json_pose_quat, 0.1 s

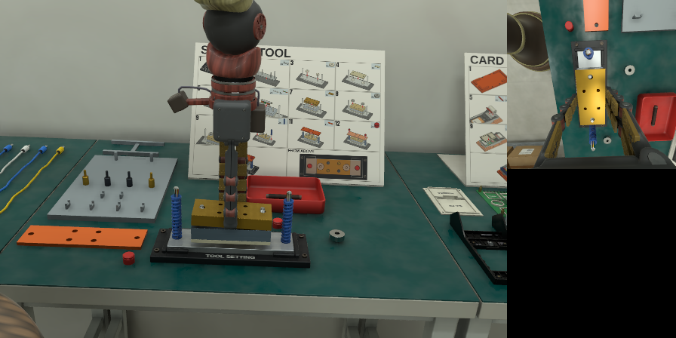R 583 -140 883, 1 -1 -100, 97 22 1, 55. Camera -103 -321 1246, 90 20 -39, 23 -97 4
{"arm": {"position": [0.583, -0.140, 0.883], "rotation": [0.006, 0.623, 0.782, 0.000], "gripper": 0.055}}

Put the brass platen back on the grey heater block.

{"arm": {"position": [0.582, -0.140, 0.885], "rotation": [0.006, 0.623, 0.782, -0.001], "gripper": 0.044}}
